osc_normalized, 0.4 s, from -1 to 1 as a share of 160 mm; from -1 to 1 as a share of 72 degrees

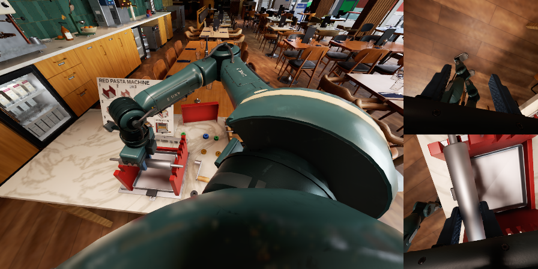R 374 -161 180, 12 4 -99, 47 -88 2, 30. L 262 422 261, 0 -1 -100, 82 -58 0, 61. Base. Head -55 46. Camera 76 -66 573, 40 -57 -72, -82 -57 0

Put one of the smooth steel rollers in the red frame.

[-0.054, 0.075, -0.069, 0.000, 0.032, 0.020, 1.00, 0.000, 0.000, 0.000, 0.000, 0.000, 0.000, -0.11, 0.000, 0.000, 0.000, 0.000, 0.000]
